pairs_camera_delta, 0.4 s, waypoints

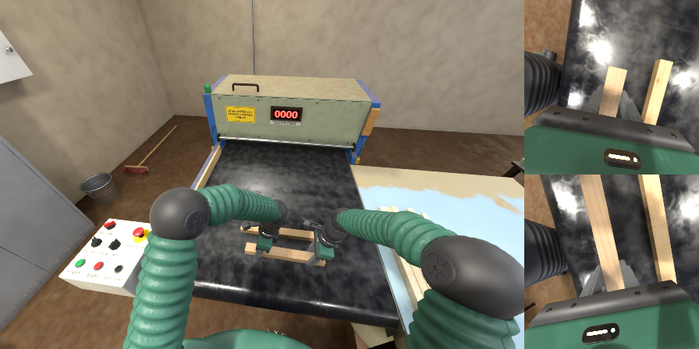R 186 319 726, -21 71 67, 16 -65 74, 35. L -12 296 748, -21 71 68, 16 -66 74, 35. Base. Head 12 42. Camera 922, 0 -74 -67

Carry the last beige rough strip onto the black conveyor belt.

R: position x=+2 y=+25 z=+47 rotation rx=+0.5 ry=-0.7 rz=-0.6 grip=-35 | L: position x=+2 y=+28 z=+44 rotation rx=+0.3 ry=-0.1 rz=-0.7 grip=-10 | base forward=+1 left=+0 turn_left=+0.0
